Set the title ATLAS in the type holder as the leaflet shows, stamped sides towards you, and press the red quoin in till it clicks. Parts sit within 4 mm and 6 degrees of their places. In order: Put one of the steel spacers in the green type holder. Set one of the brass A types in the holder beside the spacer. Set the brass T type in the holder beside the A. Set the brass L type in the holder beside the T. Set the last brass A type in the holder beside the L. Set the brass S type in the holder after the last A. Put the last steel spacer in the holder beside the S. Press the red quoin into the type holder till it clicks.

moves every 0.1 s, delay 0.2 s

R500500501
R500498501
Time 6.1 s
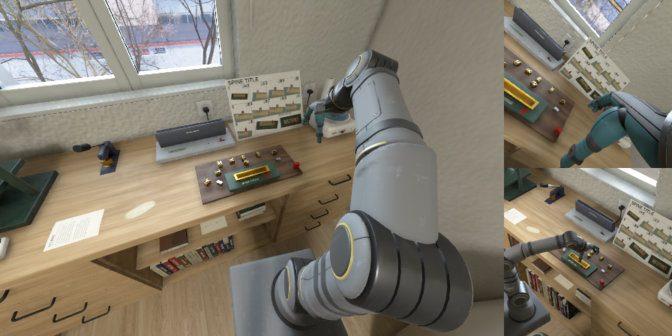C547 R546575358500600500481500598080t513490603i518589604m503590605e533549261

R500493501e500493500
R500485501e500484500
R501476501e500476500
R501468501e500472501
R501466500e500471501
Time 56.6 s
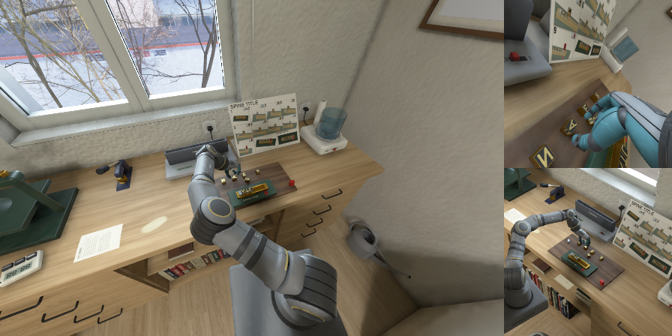C546 R477655387500600500587500550020t512517604i513562605m506537562e477593297

R498518505
R500515503
R501511502
R501506501500500500500
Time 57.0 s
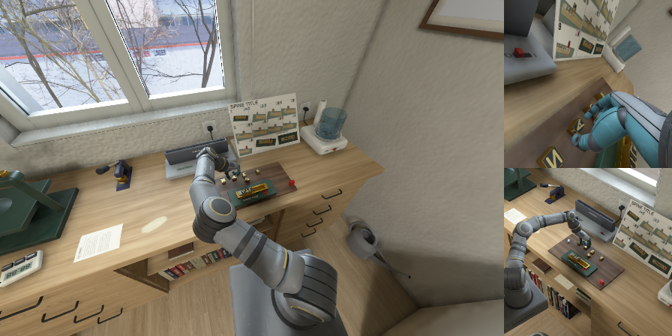C546 R476661389500600500587500550020t512517604i513562605m506537562e477597300

hold
hold
hold
hold
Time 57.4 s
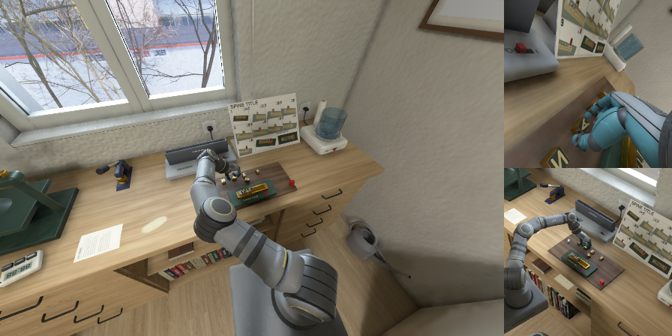C546 R476662389500600500587500550020t512517604i513562605m506537562e477598300

Rt500505500i500494500
R501499500
Ri500494500
Rt500504500i500494500
Rt500504500i500494500
Rt500504500i500494500
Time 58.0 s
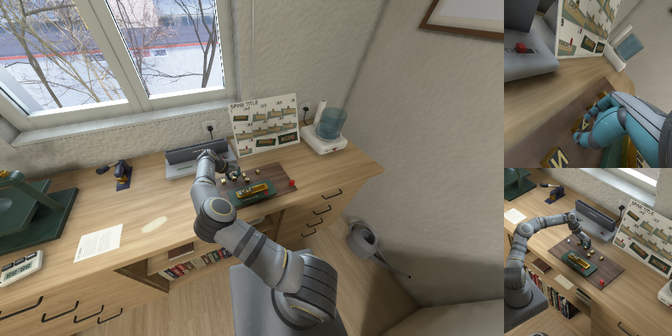C546 R476662389500600500587500550012t512521604i513556606m506537562e477597300

Rt501501500i501496499
Rt500506498i501492497m500500499
Rt501510497i502489496m500500497
Rt501512497
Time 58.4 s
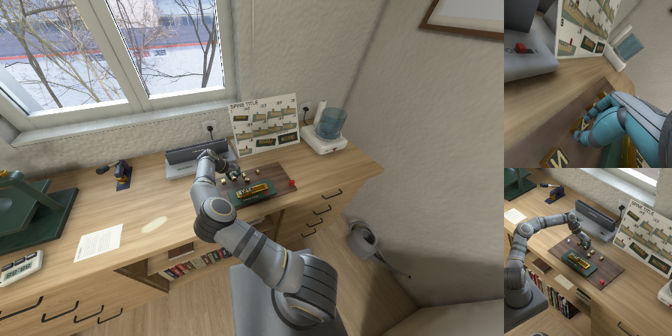C546 R476662389500600500587500550010t513522605i513553606m506537562e477597300

R501497500t501512497i502490497m500500497
R501491500m500500497
R501481500
R502467499500499500500i501489497m500500497
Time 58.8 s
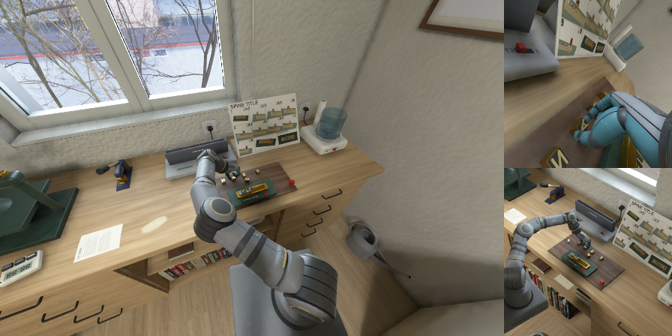C546 R476662389500600500587500550009t513523604i513552605m506537559e477597300

R508461496499490501500
R518463489498475503500
R528473482496460504500m500500498
R535485476495450505500
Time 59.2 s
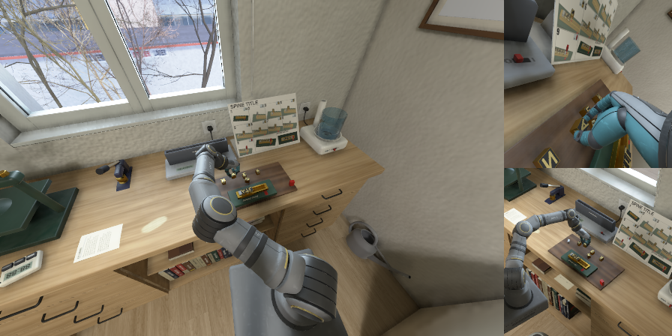C546 R478651388499600499582501557009t513523604i513552606m506537555e478589296

R537494473494445504500
R538500472493443503500m500501498
R537501472492443502500
R536501473492443501500
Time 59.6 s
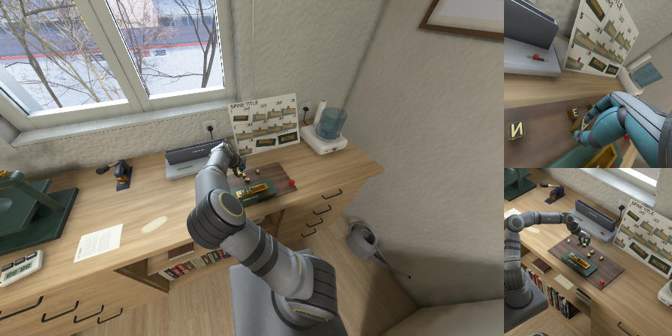C546 R489648380496600491539509592009t513523604i513552606m506537554e490566288

R533498476493447500500
R528497480494454500500
R521499486495466500500
R513504492496478500500
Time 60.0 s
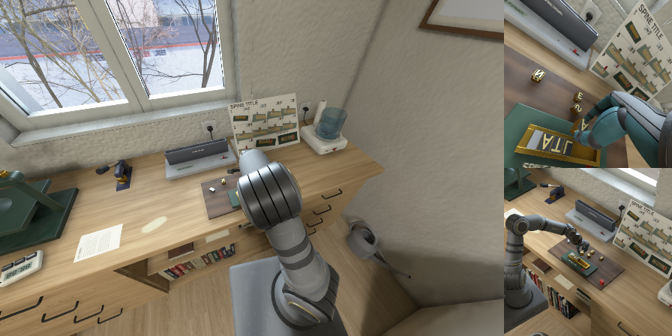C546 R499648372504598483483518597009t513523604i513552606m506538552e514554291

R507506496
hold
hold
hold
